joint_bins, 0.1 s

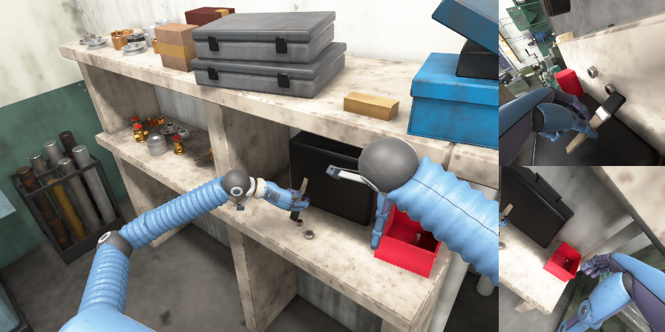R joints 128 34 -80 109 -94 97 -105, 632 -41 296, 0 0 -100, 100 0 0, 116, tips 15 -27 139, 23 111 142, 6 111 142, -11 111 137. L joints 63 63 -36 117 80 -51 -76, 783 327 91, 90 0 -44, 7 99 13, 15, tips 15 -27 144, 24 -58 142, 6 -56 142, -9 -36 57. Torso joints 228. Camera 98 -236 816, 54 63 -55, 71 -70 -10

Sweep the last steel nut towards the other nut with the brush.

128 128 128 128 128 128 128 255 128 128 128 128 128 128 128 128 128 128 128 128 129 125 127 129 125 126 132 1 128 128 128 128 128 128 128 128 128 128 128 128 128
